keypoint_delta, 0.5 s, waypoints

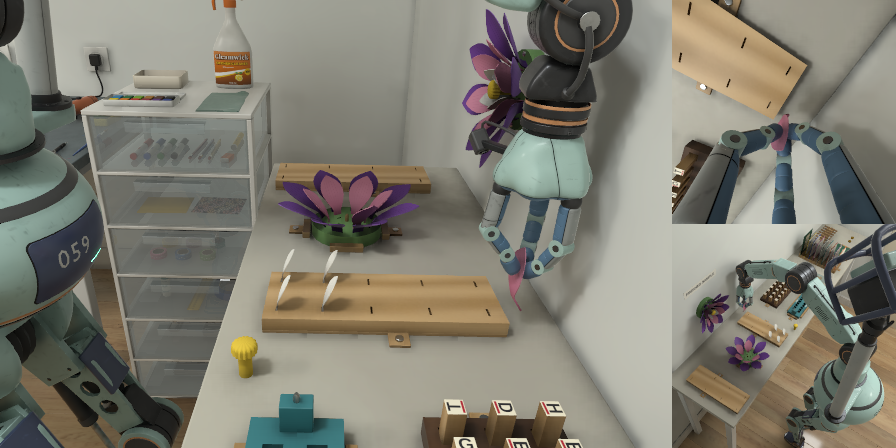R 214 277 478, 1 100 0, 100 -1 1, 1, tips 0 -10 146, 8 4 147, -6 4 147. Base. Camera 365, 1 44 90, 100 -3 0

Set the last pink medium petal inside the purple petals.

R478438527504500503494500495t500503499i496498498m502499498
